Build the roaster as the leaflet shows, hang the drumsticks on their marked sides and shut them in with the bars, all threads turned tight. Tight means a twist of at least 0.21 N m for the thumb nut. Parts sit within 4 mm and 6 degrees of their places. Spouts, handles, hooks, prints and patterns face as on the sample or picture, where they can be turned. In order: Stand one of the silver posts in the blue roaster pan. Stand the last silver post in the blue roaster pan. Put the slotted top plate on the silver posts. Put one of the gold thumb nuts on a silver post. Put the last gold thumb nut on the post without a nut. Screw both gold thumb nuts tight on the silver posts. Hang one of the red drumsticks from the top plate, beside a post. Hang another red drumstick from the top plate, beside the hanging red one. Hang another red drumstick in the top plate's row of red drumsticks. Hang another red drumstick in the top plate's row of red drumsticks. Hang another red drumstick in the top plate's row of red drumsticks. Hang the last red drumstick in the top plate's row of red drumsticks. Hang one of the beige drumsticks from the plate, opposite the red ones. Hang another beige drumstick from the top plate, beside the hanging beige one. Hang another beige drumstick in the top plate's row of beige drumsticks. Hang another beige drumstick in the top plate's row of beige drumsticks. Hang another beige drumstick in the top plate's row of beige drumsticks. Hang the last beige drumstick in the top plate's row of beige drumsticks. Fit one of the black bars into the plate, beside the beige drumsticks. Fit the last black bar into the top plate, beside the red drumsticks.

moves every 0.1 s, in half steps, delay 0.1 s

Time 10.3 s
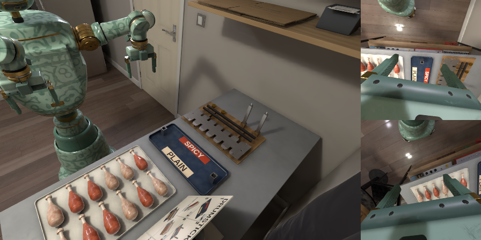C543 R374616382500600499585500552110e305553363 L462612446500600500585500553110e457570517

hold
R500506500 L500506500e503512495
R500520500e503524493 L500520500e507538495
R500538498e504542487 L500538498e511564492
R500550498e506552485 L502550498e513576492
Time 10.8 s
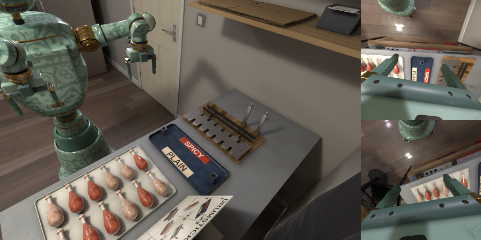C543 R374621382500600499585500552110e305558362 L462616446500600500585500553110e459577516

R500552498e506552483 L502554500e511576492
R500544500500500500500e506546485 L500546502e509566495
R498532502e504536489 L498534502e507552495
R498528502e503532491 L498526502e505546493
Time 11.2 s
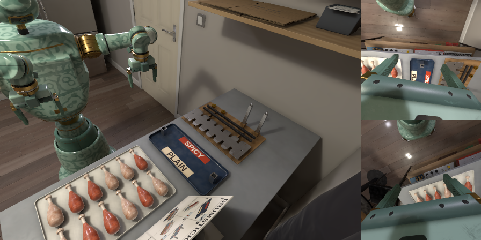C543 R374631382500600500585500552110e306568359 L462626445500600500585500553110e461591515

R498522502e501532492 L498520502e507552491
R498510502 Le507536495
R498498502 L498500500
L496496503
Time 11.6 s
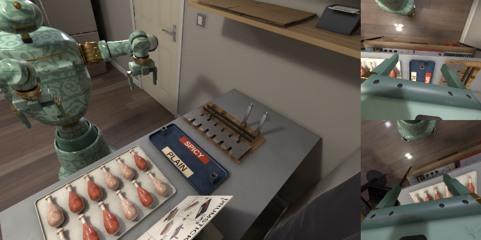C543 R374633382500600499585500552110e306571358 L462628446500600500585500553110e462598513

hold
hold
hold
hold
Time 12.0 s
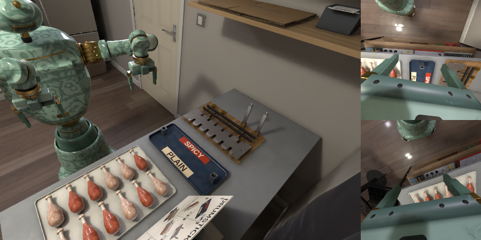C543 R374634382500600500585500552110e307572358 L462629446500600500585500553110e462598513

hold
hold
Re500506498 Le502508498
hold
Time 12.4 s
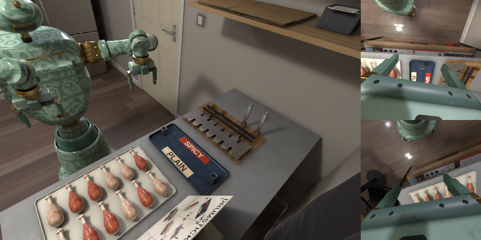C543 R374634382500600500585500552110e307572357 L462628446500600500585500553110e462599513

hold
Re498504500 Le502506498
hold
hold
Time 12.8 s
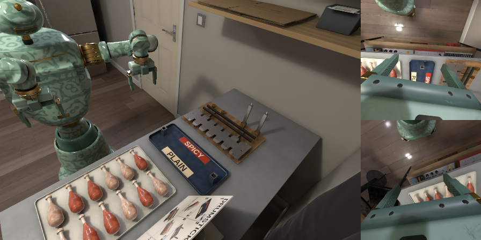C543 R374634382500600500585500552110e306573357 L462629446500600500585500553110e462600513

Re500504498 Le502506498
Re500508498 Le500504500
hold
Re500506498 Le496494503
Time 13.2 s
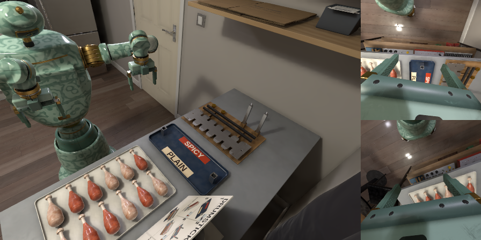C543 R374634382500600500585500552110e306574357 L462629446500600500585500553110e462601513

Re500506498 Le497490505
Re500506498 Le497492505
Re500504500 Le496494503
hold
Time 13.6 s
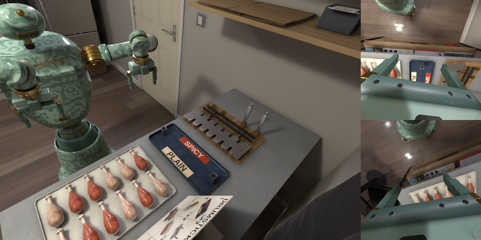C543 R374634382500600500585500552110e306575357 L462629446500600500585500553110e461599513

hold
hold
L498500502
Re500504498 Le496496503
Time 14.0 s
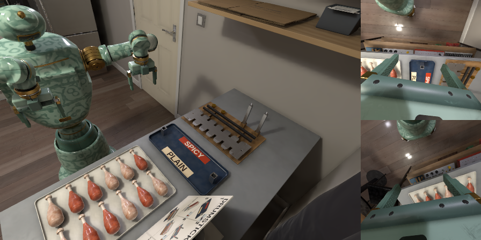C543 R374633382500600500585500552110e307575357 L462628446500600500585500553110e461599513

hold
hold
hold
hold
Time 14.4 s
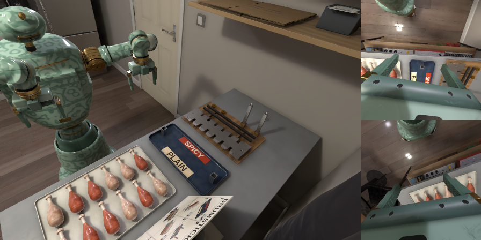C543 R374633382500600500585500552110e307576357 L462629446500600500585500553110e461598514

hold
B501502500
B504506500
B507511501
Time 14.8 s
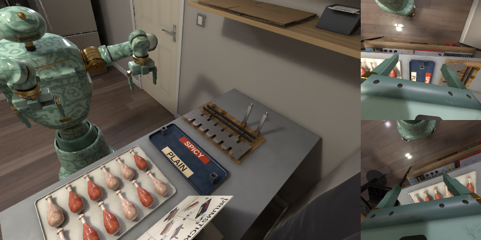C543 R375633382500600500585500552110e308576357 L462628446500600500585500553110e462598514

B510516502
B513521502
B515525502
B518529502
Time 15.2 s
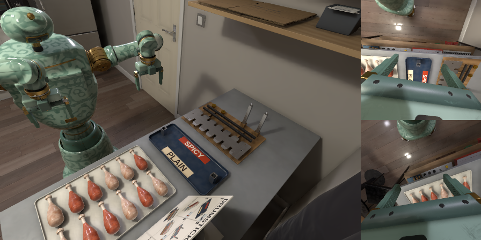C543 R385634382500600500585500553110e318576357 L473628446500600500585500553110e472598514

B520532502
B522536503
B524539503
B525541503
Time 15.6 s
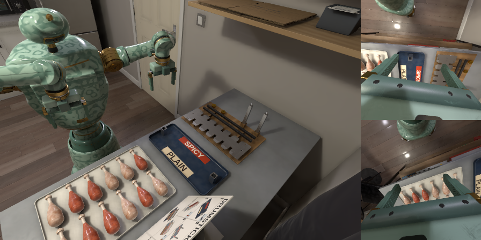C543 R404634383500600500585500553110e337576356 L491629448500600500584500554110e489598515

B526542503
B527544504
B527545504
B527545504
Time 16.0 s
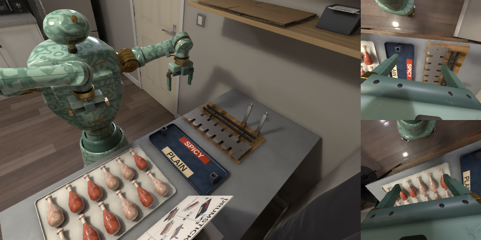C543 R427634383500600500584500554110e360576357 L513629449500600500584500555110e511598517

B527544504
B527544503
B527542503
B525540503
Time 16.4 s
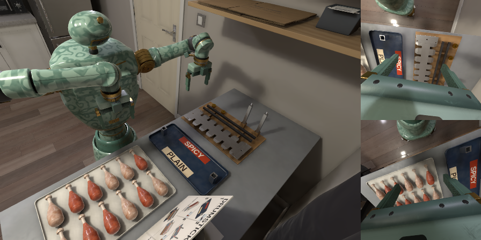C543 R449634384500600500584500555110e383576357 L535629451500600500583500556110e532598519

B523538503
B521535503
B520532503
B518528503
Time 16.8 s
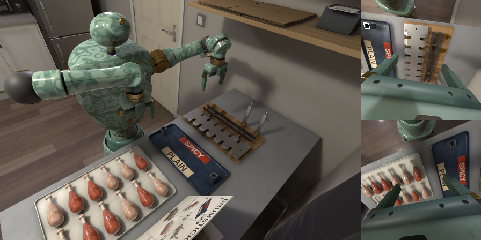C543 R468634385500600500583500556110e402576357 L553629453500600500583500556110e549598521

B515524502
B512519501
B509514501
B506510501
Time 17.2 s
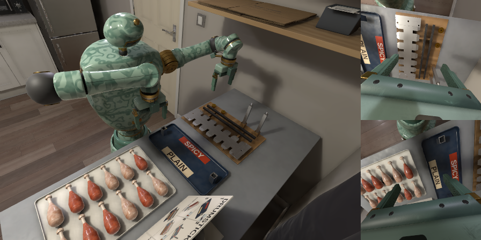C543 R479634386500600500583500556110e412576357 L563629454499600500582501557110e559598521

hold
hold
hold
hold
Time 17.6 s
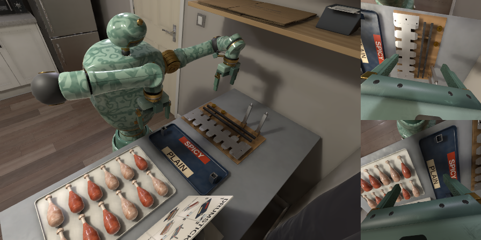C543 R480633386500600500583500556110e414576358 L564628454500600500582500557110e561598522

hold
hold
hold
hold
hold
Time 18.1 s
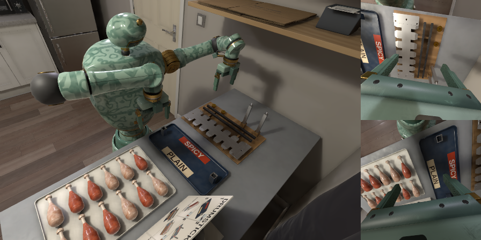C543 R480634386500600500583500556110e414576358 L564629454500600500582500557110e561598522

L494498499
L483498494
L472496490
L472498488498498498500
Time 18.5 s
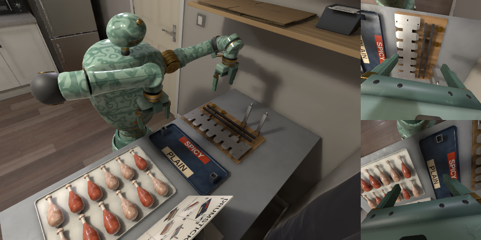C543 R480634386500600500583500556110e414576358 L561628453500600500582500557110e561597521

L483500482494494499500
L494500477490492498500
L503500469487490496500
L505500463483488496500e500494498
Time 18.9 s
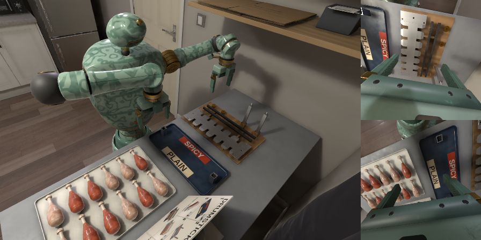C543 R480634386500600500583500556110e414576358 L560629447502600492578503562110e561596520

L505500455479488497500e500494498
L508498448475488494500e501498496
L512496444473490492500e501498496
L515490437468492491500e501498494
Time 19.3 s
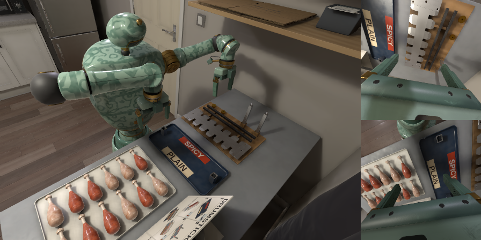C543 R480634386500600500583500556110e414576358 L562628437507597478574510567110e561595519

L516484429464492489500e501498496
L517478425462494488500e503500493
L518470418457498486500e503498491
L516462415455502482500e503498491
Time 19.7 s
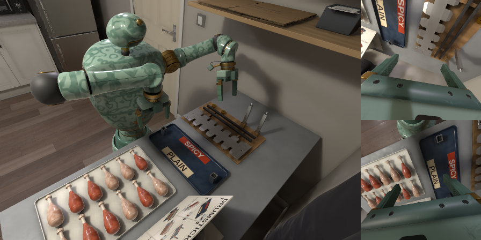C543 R480634386500600500583500556110e414576358 L565624421516587453572521565110e562594516

L513452413451508481500e502500490
L507442412448512477500e503500493
L497430413446518476500e503498491
L484422418446524474500e502498490
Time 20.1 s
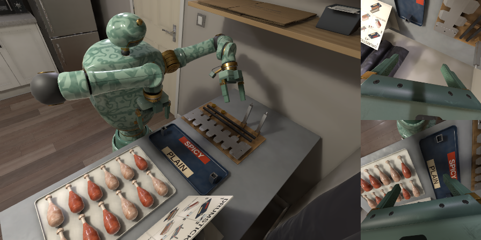C543 R480633386500600500583500556110e414576358 L567613402523562425581530549110e562592514

L470416424445530472500e504504489
L453412432445536468500e505504491
L435412445447540468500e505502491
L415414458448546465500e504498485
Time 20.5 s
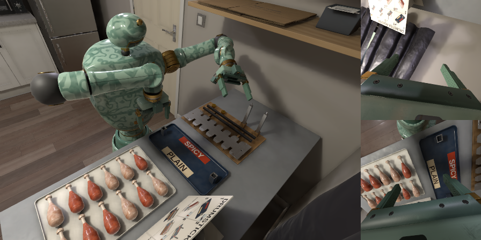C543 R480634386500600500583500556110e414576358 L556593386507520402597521511110e563592511

L397424473450552465500e504500485
L381436491454558462500e504500485
L372454511458564462500
L363470531462568461500
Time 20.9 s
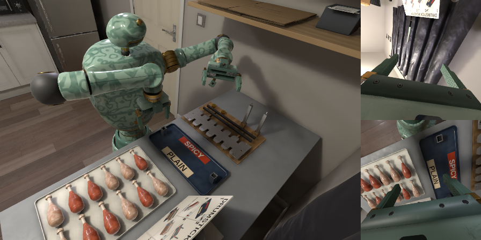C543 R480633386500600500583500556110e414576358 L534582385472495404596496472110e564591508

L365492546465568457500e505504481
L378510553463564439500e507506477
L399530554456558424500e504498473
L418542549447554413500e503492469
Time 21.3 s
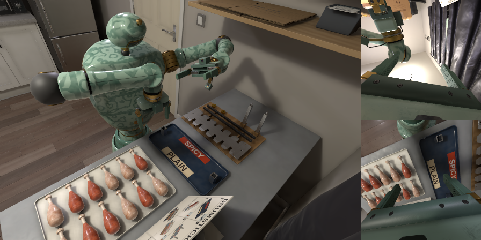C543 R480634386500600500583500556110e414576358 L507585396426496433556441442110e565591504

L434554544440552408500e505494465
L452568542440552408500e503492463
L471578539445552413500e503496463
L489584534449554417500e502498461
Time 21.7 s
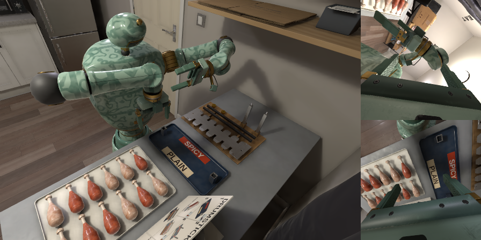C543 R480634386500600500583500556110e414576358 L498600404413528461484406469110e565590496

L506584527454554422500e503500465
L522582523459554427500e501498464
L533578519465552430500e501500467
L544572514470550434500e500498470
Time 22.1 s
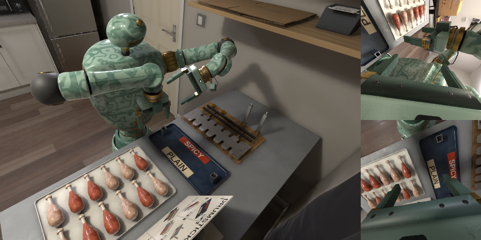C543 R480633386500600500583500556110e414576358 L502615409423559478438422506110e566590489

L552564508475548439500e500500472
L559556503482546444500e500502470
L561546501486542447500e499504468
L561538499489540451500e498500472
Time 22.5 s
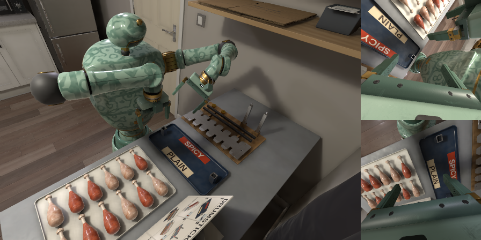C543 R480634386500600500583500556110e414576358 L515627410447584490420455541110e566591483

L560530495491536455500e498502474
L556524496494530460500e498506472
L552516494497526464500e498506476
L548510495499524468500e496500476
